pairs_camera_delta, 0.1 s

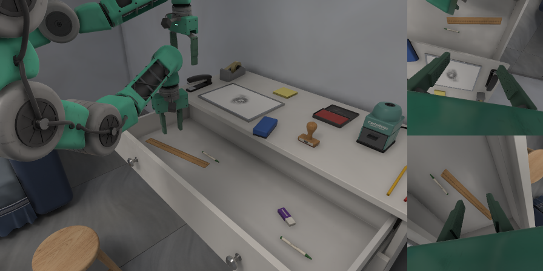R -108 -17 955, 1 85 53, -90 25 -37, 46. L -68 -277 974, 1 84 54, -64 -41 65, 104. Camera 648, -1 -84 -54

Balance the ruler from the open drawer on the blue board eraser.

R: position x=-4 y=+7 z=+56 rotation rx=+0.2 ry=-12.7 rz=-8.5 | L: position x=+0 y=+0 z=+0 rotation rx=-0.1 ry=+0.0 rz=+0.0
